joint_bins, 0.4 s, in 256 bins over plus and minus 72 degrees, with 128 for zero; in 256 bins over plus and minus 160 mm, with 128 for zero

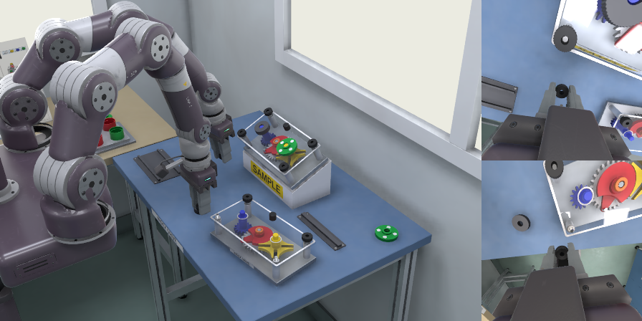R joints -24 25 41 95 2 18 20, 381 -44 101, 1 1 -100, 5 -100 -1, 25. L joints -7 43 30 73 -5 26 21, 543 136 98, 15 2 -99, 17 -99 1, 25. Torso joints 750. Base. Camera -114 -1154 998, 41 74 -54, 86 -51 -4

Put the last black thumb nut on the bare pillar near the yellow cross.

156 122 132 126 128 133 95 0 107 117 131 144 119 121 157 1 128 128 128 128
